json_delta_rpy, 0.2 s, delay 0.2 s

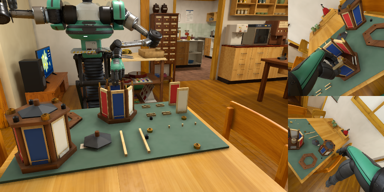R 443 -303 558, 0 1 -100, 94 35 1, 96, tips 15 -12 123, 21 106 124, 4 106 125, -13 107 122, -28 104 102. L 430 125 176, -2 -1 -100, -100 6 2, 12, tips 17 -37 124, 22 -65 124, 4 -64 124, -10 -40 66, -21 -39 60. Base. Camera 1469 52 468, -92 21 -34, 23 97 0

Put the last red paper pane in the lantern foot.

{"left": {"position": {"x": -0.3, "y": 2.1, "z": 20.0}, "grip": 0.33, "thumb": {"thumb_x": -1.3, "thumb_y": 0.8, "thumb_z": 0.1}, "middle": {"middle_x": 1.2, "middle_y": 1.0, "middle_z": 0.3}}}
